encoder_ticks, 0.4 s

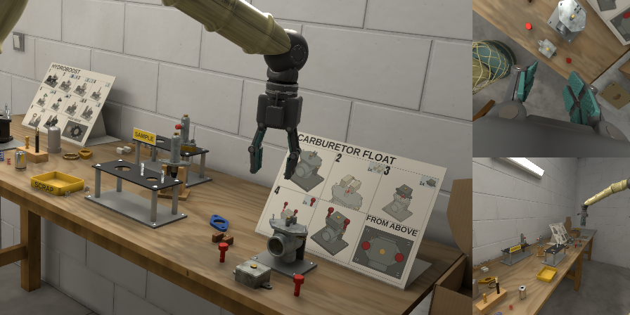R joints 152 3 -3 86 -2 -66 137, 800 -280 279, 1 0 -100, 64 -77 0, 59. Torso joints 563. Base. Camera 112 -1135 595, 55 79 -27, 83 -55 9
3778,2087,2018,3025,2027,1302,3607,59,563,0,0,2048

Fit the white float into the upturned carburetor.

3776,2086,2019,3023,2027,1301,3607,59,563,3,0,2054
